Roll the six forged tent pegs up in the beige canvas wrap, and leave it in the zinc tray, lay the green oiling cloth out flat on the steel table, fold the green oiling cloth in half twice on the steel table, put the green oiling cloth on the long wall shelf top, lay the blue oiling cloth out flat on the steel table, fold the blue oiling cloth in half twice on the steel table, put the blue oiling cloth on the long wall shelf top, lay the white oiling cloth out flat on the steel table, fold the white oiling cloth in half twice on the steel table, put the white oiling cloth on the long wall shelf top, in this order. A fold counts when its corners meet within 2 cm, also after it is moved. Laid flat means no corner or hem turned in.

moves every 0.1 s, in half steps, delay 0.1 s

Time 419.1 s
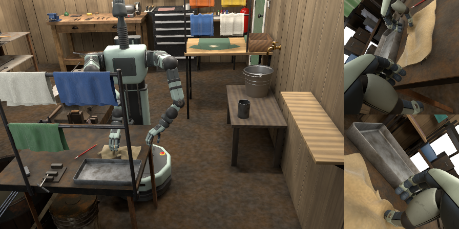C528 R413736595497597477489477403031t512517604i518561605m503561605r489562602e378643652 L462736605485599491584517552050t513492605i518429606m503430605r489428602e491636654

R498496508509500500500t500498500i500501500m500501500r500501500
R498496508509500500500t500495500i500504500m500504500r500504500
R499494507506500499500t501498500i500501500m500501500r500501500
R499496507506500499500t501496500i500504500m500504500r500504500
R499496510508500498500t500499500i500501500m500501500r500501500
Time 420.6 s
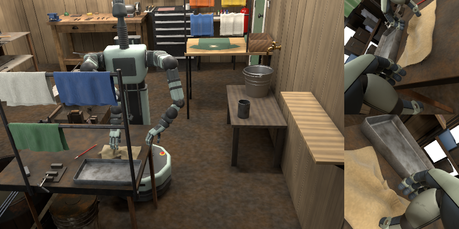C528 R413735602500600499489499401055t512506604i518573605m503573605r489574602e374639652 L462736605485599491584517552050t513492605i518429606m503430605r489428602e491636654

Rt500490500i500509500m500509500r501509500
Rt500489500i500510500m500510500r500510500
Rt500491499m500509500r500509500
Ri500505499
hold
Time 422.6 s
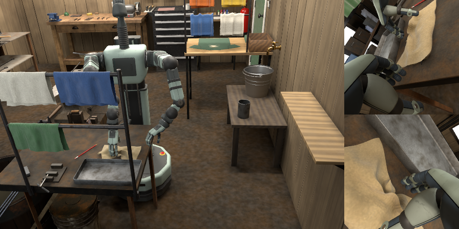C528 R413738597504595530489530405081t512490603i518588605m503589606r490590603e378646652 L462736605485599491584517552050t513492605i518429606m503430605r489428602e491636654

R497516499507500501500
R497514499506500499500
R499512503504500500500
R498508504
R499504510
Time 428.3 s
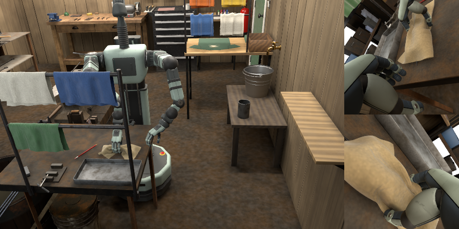C528 R414746606500600498489498401037t512515604i518565606m504564605r490564602e376648651 L462736605485599491584517552050t513492605i518429606m503430605r489428602e491636654

Rt500501501i500497500m500497500r500497500
Rt501513499i499493499m500497499r500494500
Rt503529494i499485497m500493498
Rt505542484i499478493m500489496
Rt505538484i500480493m500489497r500496500
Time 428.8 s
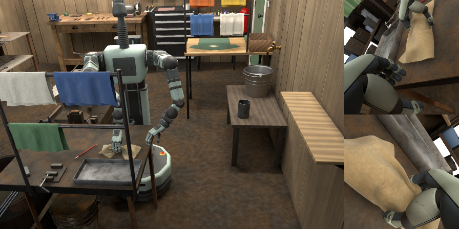C528 R414747606500600498489498401016t513529602i517556604m504558604r490559602e376648651 L462736605485599491584517552050t513492605i518429606m503430605r489428602e491636654

Rt502521491i500486496m500492499r500494500
Rt500508498i500491498m500496500
Rt499501500i500494499m500497500r500494500
Rt499500501i500496500m500498500r500496500
Rt499497501i500499500m500500501r500499499
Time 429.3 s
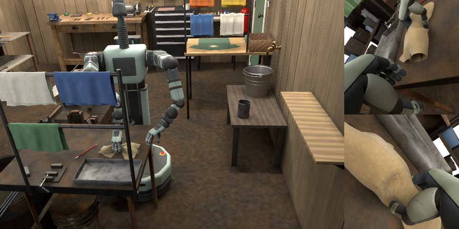C528 R414747606500600498489498401010t514531602i518553604m504555604r489554603e376648651 L462736605485599491584517552050t513492605i518429606m503430605r489428602e491636654

Rt499492502i500503501m500502501r500503499
Rt499490502i500505501m500503501r500504499
Rt499491502i500505501m500503501r500504500
Rt500492502i500504501m500503501
Rt500498501i500501500m499500500r500498500
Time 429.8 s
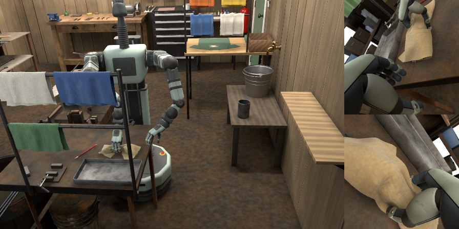C528 R414746606500600498489498401022t512524604i518558605m504558605r489559602e376648651 L462736605485599491584517552050t513492605i518429606m503430605r489428602e491636654

Rt501506499i500496499m500497499r500493500
Rt501513497i500491498m500495499
Rt502519494i499489497m500494498
Rt503524490i499486495m500492497
Rt505531484i499481493m501490496r500497500
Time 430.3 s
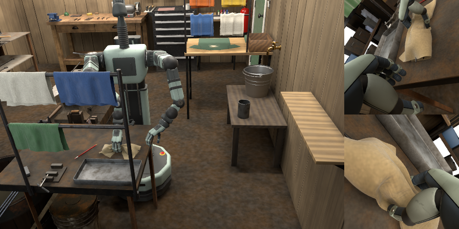C528 R414747606500600498489499401013t513529603i517554604m503555605r489554603e376648651 L462736605485599491584517552050t513492605i518429606m503430605r489428602e491636654

Rt505533481i500480492m501489496
Rt505533481i500479492m501489496r500497499
Ri498479491r500496499
Ri494480491m500489495r500495499
Rt503526486i491483493m499490496
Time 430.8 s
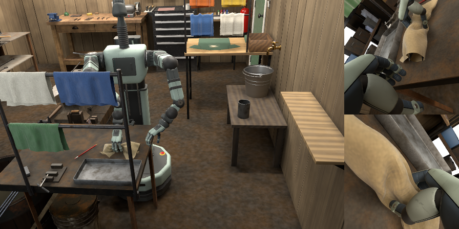C528 R414746606500600498489498401004t514535601i526551604m504552604r489553603e376647651 L462736605485599491584517552050t513492605i518429606m503430605r489428602e491636654

Rt502520491i491486495m499492497r501494498
Rt502515494i493488496m500493498
Rt502510497i498489497m501494499
Rt501505499i499492498m501496499r501496499
Rt501500501i499496499m500497499r500497499
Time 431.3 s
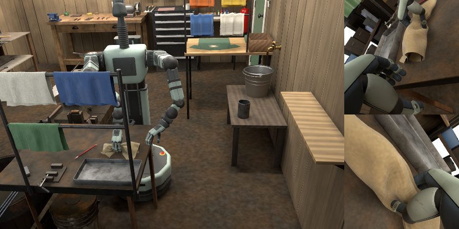C528 R414746606500600498489498401005t513535602i518552605m503552605r490552603e376647651 L462736605485599491584517552050t513492605i518429606m503430605r489428602e491636654

Rt501500501m500498499r500498499
hold
Rt501505499
Rt501507498i500495498m500497499
hold
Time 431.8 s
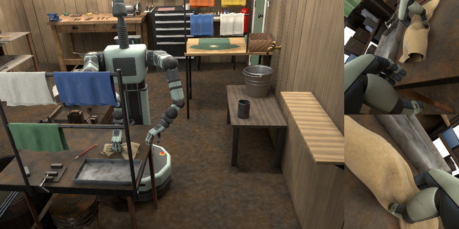C528 R414746606500600498489498401009t513531604i517552605m503552605r489552602e376648651 L462736605485599491584517552050t513492605i518429606m503430605r489428602e491636654

Rt501509497i500494498
Rt501510497i500493498m501496499
Rt501511496
R498502504t501512496i499492498
R498500504t501513495i499491497m500495498
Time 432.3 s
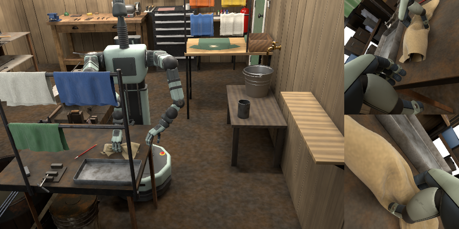C528 R414746606500600498489498401009t513531603i518552605m504552605r489552602e376648651 L462736605485599491584517552050t513492605i518429606m503430605r489428602e491636654

R498498504t501514495r500497499
R498494504t502515494i500490497
R499490503t502516494m500494498
R499486503t502517493i499489496
R499484503t502517493i499488496
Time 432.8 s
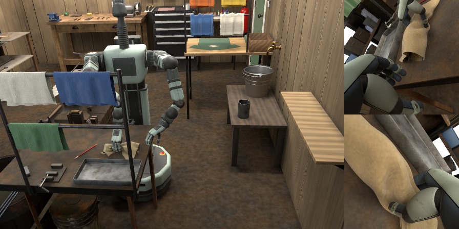C528 R414745606500600498489498401006t513533603i518551605m503551605r489551602e376647651 L462736605485599491584517552050t513492605i518429606m503430605r489428602e491636654

R498484501t502517493i499488496m501494498r501497499
R498482501t501514494i500490496
R498484501t501515494
R498486501t501515493i499490496m500494498
R498488501t501516492i499490496
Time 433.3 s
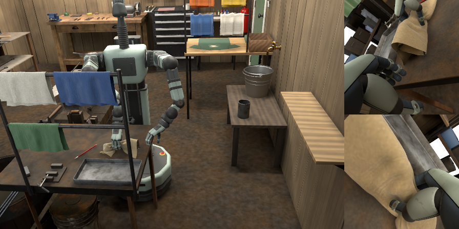C528 R414742606500600498489498401001t514535602i518548604m504550605r490551602e375644651 L462736605485599491584517552050t513492605i518429606m503430605r489428602e491636654

R498488501t502518492i499489496m500494497
R499488503t502518491r500497499
Rt502519491i500488496m500493497
Rt502520490i500487495
Rt502521489m501492497r500497499
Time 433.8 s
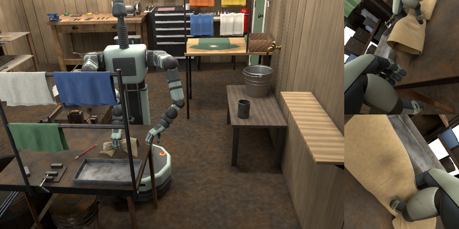C528 R414741606500600498489498401001t514535602i517548604m503550605r490550602e375643651 L462736605485599491584517552050t513492605i518429606m503430605r489428602e491636654

Rt502523488i499486494m501492496
Rt503524487i499485493r500496499
Rm500491496
Rt503525486i501484493
Rt503526485r501496499
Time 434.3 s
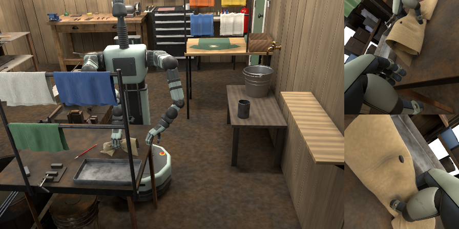C528 R414741606500600498489498401000t514536602i518548604m503549605r489549602e375643651 L462736605485599491584517552050t513492605i518429606m503430605r489428602e491636654

Rt503527484i498483492m501491495
Rt503529483i493486493m501490495r501495498
Rt503530482m501489495r500494498
Rt504530481i493485493
Rt504531480i493483492
